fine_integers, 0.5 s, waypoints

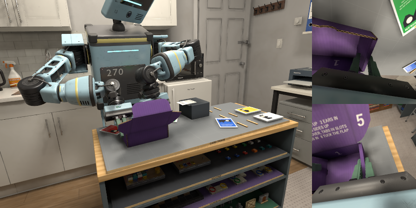R 518 -112 45, 69 1 -72, 3 -100 1, 9. L 526 42 54, 17 19 -97, -5 98 19, 22. Base. Camera 1167 -228 343, -89 35 -28, 38 92 -5
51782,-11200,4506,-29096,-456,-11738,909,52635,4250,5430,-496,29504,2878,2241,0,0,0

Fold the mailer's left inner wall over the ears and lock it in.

51764,-11154,4328,-29062,-466,-11748,724,52468,4814,4288,-414,29781,210,920,-91,-17,-1
